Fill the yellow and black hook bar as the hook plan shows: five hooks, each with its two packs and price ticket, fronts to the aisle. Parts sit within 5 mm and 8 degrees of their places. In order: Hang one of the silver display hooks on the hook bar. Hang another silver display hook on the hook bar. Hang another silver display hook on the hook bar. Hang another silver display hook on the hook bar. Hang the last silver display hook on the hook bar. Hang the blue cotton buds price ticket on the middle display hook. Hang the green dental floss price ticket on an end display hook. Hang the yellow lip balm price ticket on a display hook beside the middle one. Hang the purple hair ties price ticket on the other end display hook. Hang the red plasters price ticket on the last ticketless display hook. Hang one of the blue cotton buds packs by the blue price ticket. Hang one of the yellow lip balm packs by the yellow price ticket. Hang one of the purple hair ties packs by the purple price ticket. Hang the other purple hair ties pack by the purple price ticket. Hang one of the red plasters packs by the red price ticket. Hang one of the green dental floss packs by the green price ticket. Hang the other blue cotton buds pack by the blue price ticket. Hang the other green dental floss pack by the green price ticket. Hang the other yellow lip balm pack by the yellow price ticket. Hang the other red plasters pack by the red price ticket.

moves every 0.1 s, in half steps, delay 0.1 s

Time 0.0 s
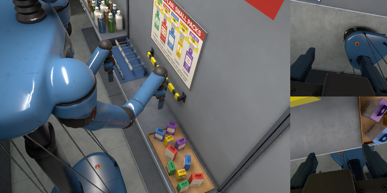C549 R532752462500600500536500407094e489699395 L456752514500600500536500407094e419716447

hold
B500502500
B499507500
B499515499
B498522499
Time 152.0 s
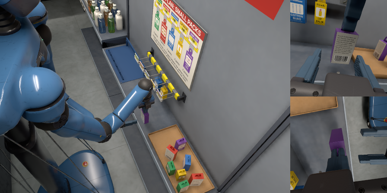C549 R515762452503600505408504462002e463719389 L501774451596500527527500404070e384729461

R493510509496518506500
R496506506
hold
hold
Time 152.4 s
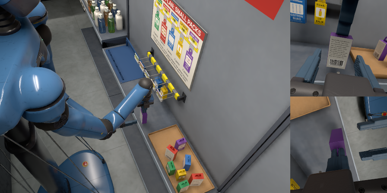C549 R513765454499600502404500472002e464718391 L501774451596500527527500404070e384729461

hold
hold
R500498500499462498500
R500498500501424497500
R500500500501412497500
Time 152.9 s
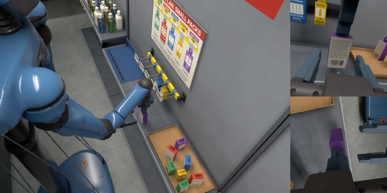C549 R513765454500600502412501453002e464718391 L501774451596500527527500404070e384729461

R499500498499410498500
R499500498499410498500
R500500500499410498500
R500500500499410498500
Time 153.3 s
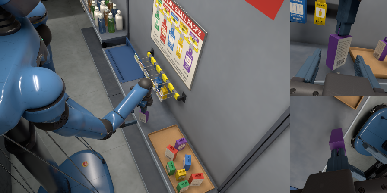C549 R513765454500600502461502408002e464718391 L501774451596500527527500404070e384729461

R500498500500410500500
R500498500502410499500
R500498500501408497500
R500500500499408498500
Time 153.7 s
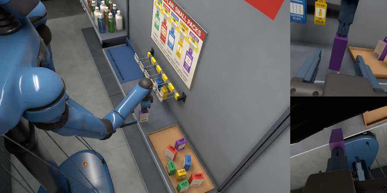C549 R513765454499600502529503404002e464718391 L501774451596500527527500404070e384729461

R500500500499410498500
R500498500501410497500
R500498500501410497500
R500500500499410498500
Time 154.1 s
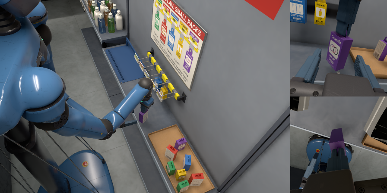C549 R513765454500600502584501446002e464718391 L501774451596500527527500404070e384729461

R500500500499410498500
R500500500501408497500
R500498500501416497500
R500498500499448498500
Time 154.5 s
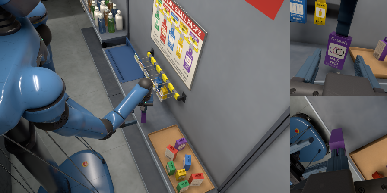C549 R513765454500600502599500512002e464718391 L501774451596500527527500404070e384729461

R498500501500482500500
hold
hold
L510500503502500499500
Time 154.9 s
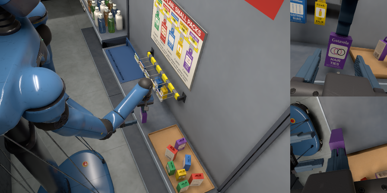C549 R513765455500600502596500527002e464718391 L501774451596500527527500404070e384729461

L520500507504500500500
L534500510505500502500
L541500511505500502500
L541500511
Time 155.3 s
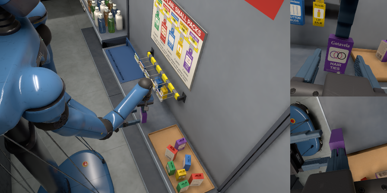C549 R513765454500600502596500527002e464718391 L507774453596500527527504404070e387729460

L537500511
L530498510
R499498498 L517500506
L510500503
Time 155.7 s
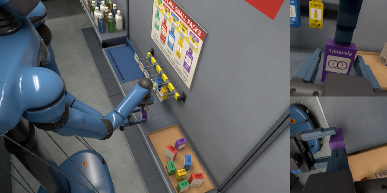C549 R513765454500600502596500527002e464718391 L514774455596500527527504404070e393730457

hold
R500500500
L497498499500500500479
hold
L500500500
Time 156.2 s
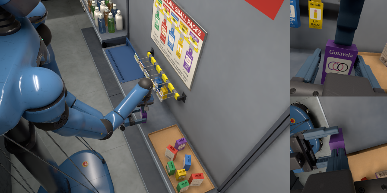C549 R513765454500600502596500527002e464718391 L515774455596500527527504404070e394730457

hold
hold
hold
R500500500500500500520
L500500500500500500495
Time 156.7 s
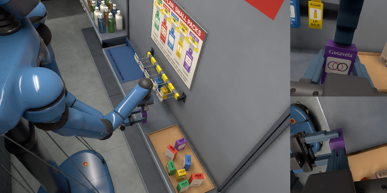C549 R513765454500600502596500527002e464718391 L515774455596500527527504404053e394730457

hold
hold
hold
hold
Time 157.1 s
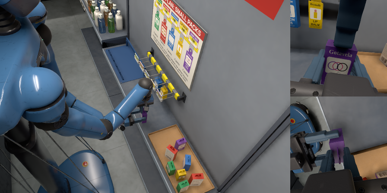C549 R513765454500600502596500527022e464718391 L515774455596500527527504404053e394730457

R499496498
R501488493
R506480487
R511468474
R516460459500502500500
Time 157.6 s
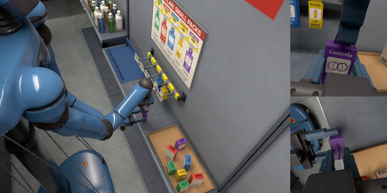C549 R514762453500600502596500527022e464718391 L515774455596500527527504404053e394730457

R525470440501516497500
R532484424503530497500 L500496500
R536494412503536497500 L507488501500498500500
R541500410503536497500 L518474501500494500500
